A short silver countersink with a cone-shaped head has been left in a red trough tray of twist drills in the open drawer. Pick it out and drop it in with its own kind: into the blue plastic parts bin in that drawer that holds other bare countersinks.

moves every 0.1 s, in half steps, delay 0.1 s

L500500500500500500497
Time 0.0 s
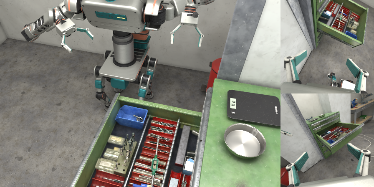C546 R411710550568534436430508429144e305736624 L558716552489584446401491508144e604692655

L497500494500498500500
L493502485500494502486
L483506462501486504500
L473510438503476504488
L460516412503466506500
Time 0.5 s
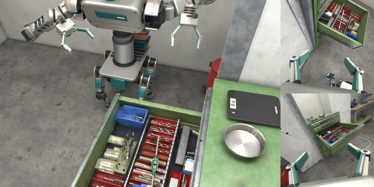C546 R411710550568534435430508430144e305736624 L556717547491584446401490502118e606689649

L448522391503460508489e529462318
L440528381502458510500e519484287
L433532376501460508500
L437534387499462508487
L445532408499466506500e477590293
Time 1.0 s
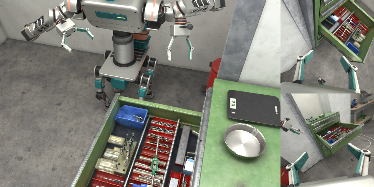C546 R411710550568534435429508430144e305736624 L545722525502585448404486475094e609686608

L459528428499466508500e462634312
L465526441501466508487e444648325
L462528444502466510500e432626348
L455530443501466508500e431580374
L451532442501466506487e437528399
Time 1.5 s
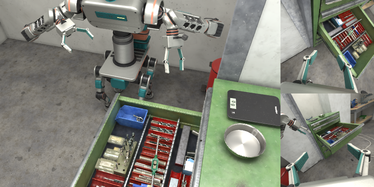C546 R411710550568534436429508430144e305736624 L537728512508586450413481453081e600710575

L450534434501466504500e444490416
L447540428503466506486e446472424
L441546419503462506500e439470421
L433554408503458508486e426470416
L430560403501454508500e416476413
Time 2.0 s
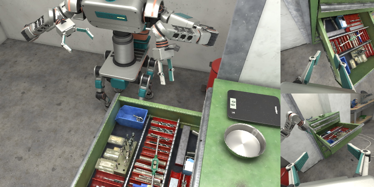C546 R411710550568534435429508430144e305736624 L526736497517588456429480433041e587707558

L430562405502452510486e410484418
L438562412502450510500e410492427
L445560418502450510488e413496436
L452560425502452510500e417496446
L457564428502456510500e425498454
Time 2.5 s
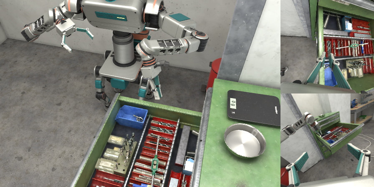C546 R411710550568534435429508430144e305736623 L514748479526590465457478412016e570705543

L462576425501466508500e428500460
L465590419e431506466
L471600420e440510472
L483602428e452512480
L494590444e467510488
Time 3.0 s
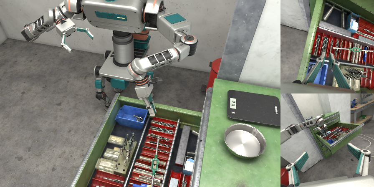C546 R411710550568534435429508430144e305736624 L507764464529591470471479407016e556705535

L501572461e482506493
L504552475e493506497
L505536485e500506498
L505522491
L503512495
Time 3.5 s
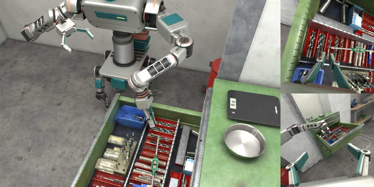C546 R411710550568534436430508430144e305737623 L508775459528591470471478407016e553706534

L502508498
hold
hold
hold
L502502500
L503508495
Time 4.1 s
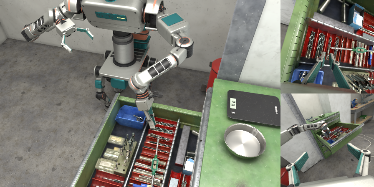C546 R411710550568534436430508429144e305737623 L508776458527591469471478407016e553707534

L506520489
L509534482
L510546476500502500500
L512550476
L513548479
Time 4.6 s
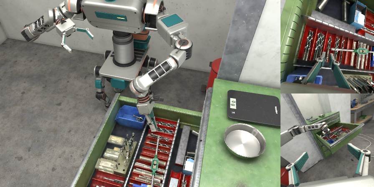C546 R411710550568534436430508430144e305737623 L510782455527591470470478407016e551710534

L511540484
L508532488
L507524493
L505518495
hold
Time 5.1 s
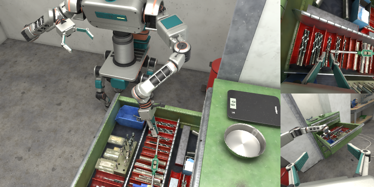C546 R411710550568534436430508430144e305737623 L511788452527591469470478407016e550714534

hold
hold
L502502502500500500484
hold
hold
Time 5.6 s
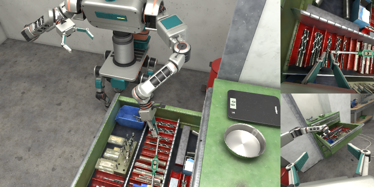C546 R411710550568534436430508429144e305737623 L512789453527591469470478407009e550714534

L500500500
hold
hold
L496492501
L495482505
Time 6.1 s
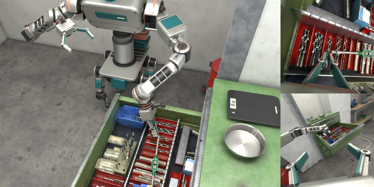C546 R411710550568534436430508429144e305737623 L512789453527591469470478407008e551714534

L490466510
L487452517
L481440520
L479432520
L475430521
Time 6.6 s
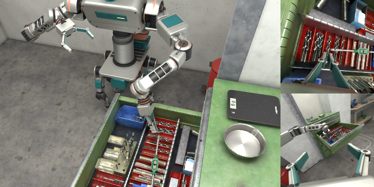C546 R411710550568534436430508429144e305737623 L509780455527591469470477407008e552709534

L477430520
L481442518
L484456513
L491474508
L495486505
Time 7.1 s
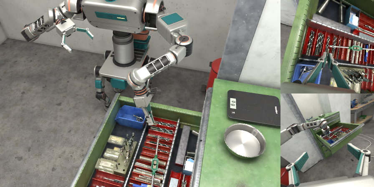C546 R411710550568534436430508429144e305737623 L505769459527591469470478407008e552703534

hold
hold
hold
hold
L491498506500500502500
L482498513503500504500
